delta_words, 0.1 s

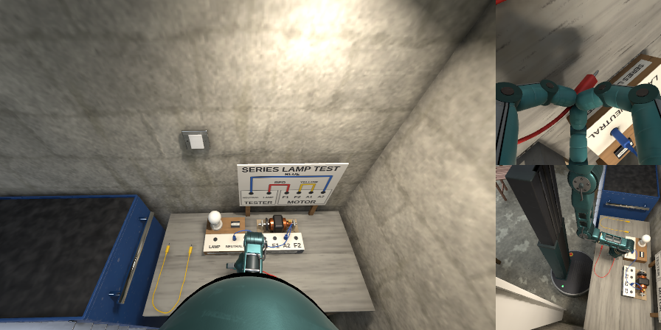R -47 893 221, -43 89 16, -44 -35 83, 2, tips 0 -11 136, 5 3 134, -9 5 136. Base. Camera 955, 0 74 67, 100 0 0

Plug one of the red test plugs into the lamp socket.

R left 19 up 12 away 9 tipaway 6 ccw 9 tipright 10 close 2t500505497i496498498m508495495
